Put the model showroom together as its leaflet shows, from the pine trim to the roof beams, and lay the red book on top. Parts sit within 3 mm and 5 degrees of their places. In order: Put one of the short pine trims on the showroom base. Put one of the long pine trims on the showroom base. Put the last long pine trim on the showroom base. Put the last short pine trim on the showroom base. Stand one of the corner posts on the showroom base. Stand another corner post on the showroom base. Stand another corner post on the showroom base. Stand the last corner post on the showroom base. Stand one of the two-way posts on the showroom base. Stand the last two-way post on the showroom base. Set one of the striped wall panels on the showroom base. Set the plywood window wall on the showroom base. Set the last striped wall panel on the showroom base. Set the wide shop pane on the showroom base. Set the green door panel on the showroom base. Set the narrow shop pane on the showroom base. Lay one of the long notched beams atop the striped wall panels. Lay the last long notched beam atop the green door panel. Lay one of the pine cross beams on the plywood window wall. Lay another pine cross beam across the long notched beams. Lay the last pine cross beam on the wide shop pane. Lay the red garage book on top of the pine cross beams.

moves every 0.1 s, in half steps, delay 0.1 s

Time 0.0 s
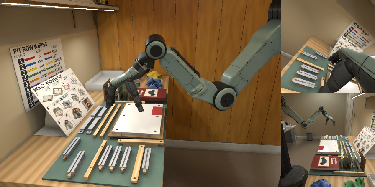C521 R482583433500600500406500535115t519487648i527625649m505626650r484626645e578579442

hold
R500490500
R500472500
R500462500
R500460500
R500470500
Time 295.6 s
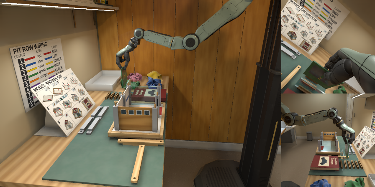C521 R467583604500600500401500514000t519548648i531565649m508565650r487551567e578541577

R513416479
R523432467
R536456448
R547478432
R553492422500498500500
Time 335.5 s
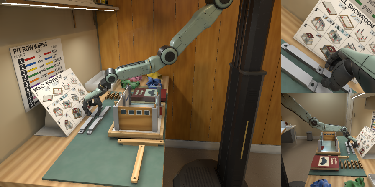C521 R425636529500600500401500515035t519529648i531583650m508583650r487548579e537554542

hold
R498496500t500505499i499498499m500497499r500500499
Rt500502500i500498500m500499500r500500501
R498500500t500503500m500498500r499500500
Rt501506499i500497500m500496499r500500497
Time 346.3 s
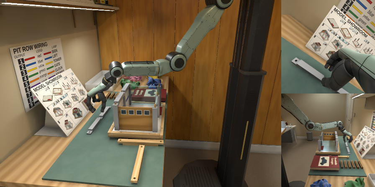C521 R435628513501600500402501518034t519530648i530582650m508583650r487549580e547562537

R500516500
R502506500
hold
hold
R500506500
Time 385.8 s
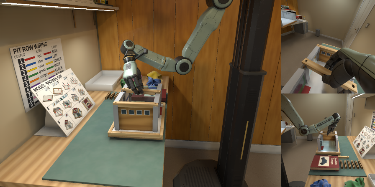C521 R497595511535594494475503403018t522538649i530575650m508574650r486552568e560572551

R502500498498492506500
R502500498498490508500
R502502498498486510500
R502502498500490508500
hold
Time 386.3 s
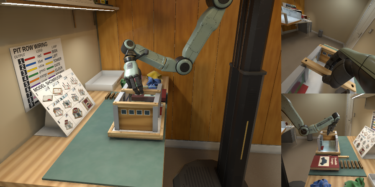C521 R497595511528596496485500401018t521538648i530575649m508574650r486552568e561572551

R500500500500500500500
hold
hold
Rt500524492m500488495
hold
hold
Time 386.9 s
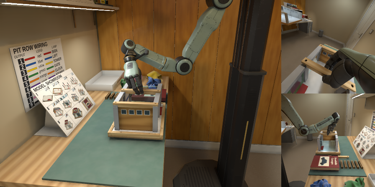C521 R497595511528596496485500401018t521538648i530575649m508574650r486552568e561572551

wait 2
R500496500
R500482500e500482500
R500466500e502464500
R500460500e502456500
R502466500e502464500
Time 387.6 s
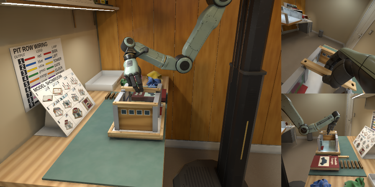C521 R497590511528596496485500401018t520538649i530575649m509575650r486552568e561566551

R500478500e502478500
hold
R500500500
Rt499524492i499489497
hold
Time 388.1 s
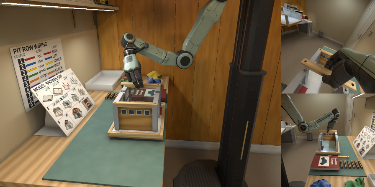C521 R497587511528596496485500401018t520538649i530575649m509575650r486552568e561563551

hold
R498506502
R496512502500498500500
R496518504500498498500
R496520504498498498500
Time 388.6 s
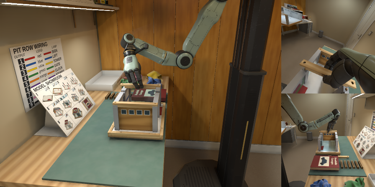C521 R497588511528596496486500401018t519538648i531574650m509575651r486552568e561563551

R496518502498498498500
R496514502500498500500
R496506502500498500500
R500502500
hold
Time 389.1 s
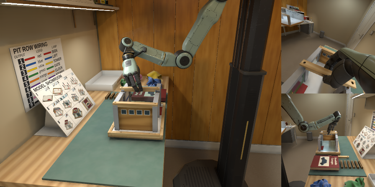C521 R496592512530595496487499401018t519538648i531574650m509575651r486552568e560563551

Rt502524492m499486494
hold
hold
R500498500500508500500
R500498500500514502500
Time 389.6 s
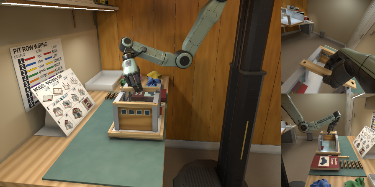C521 R496592511530595495487499401018t519538648i531574650m509575650r486552568e561563551

R502500500500510502500
hold
hold
hold
hold
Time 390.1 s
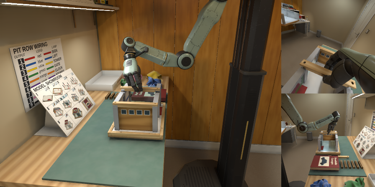C521 R496592511529596494481499402018t519538648i531574650m509575650r486552568e563564551

hold
hold
R500504500502500498500
R498510500502498498500
R498512500
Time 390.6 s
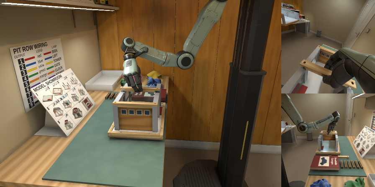C521 R496593511530595495481500402018t519538648i531574650m509575650r486552568e562564551

R498510500
R500506502500500498500
hold
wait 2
Rt503524492
hold
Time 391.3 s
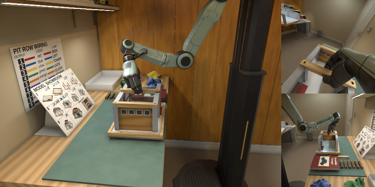C521 R496595512530595495482500402018t519538648i531574650m509575650r486552568e562564551

hold
R502502500
R502504498500500502500
R500504498
R500506500
